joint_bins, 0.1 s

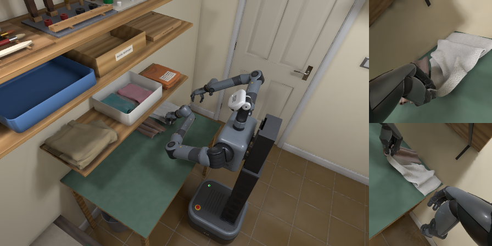R joints 15 117 -40 118 109 -18 -5, 500 -450 95, 5 1 -100, 95 30 5, 48, tips 17 15 124, 26 79 124, 6 79 124, -15 79 121. L joints 66 14 -74 89 26 -88 89, 572 -137 62, 5 0 -100, -100 -5 -5, 0, tips 16 -40 123, 24 -57 125, 6 -57 125, -13 -49 121. Torso joints 556. Base. Camera -58 998 1365, 29 -64 -71, -88 -47 7

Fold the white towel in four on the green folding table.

128 128 128 128 128 128 128 129 128 128 128 128 128 128 128 128 128 128 128 128 125 135 128 139 127 125 130 0 128 128 128 128 128 128 128 128 128 128 128 128 128 128 128 128
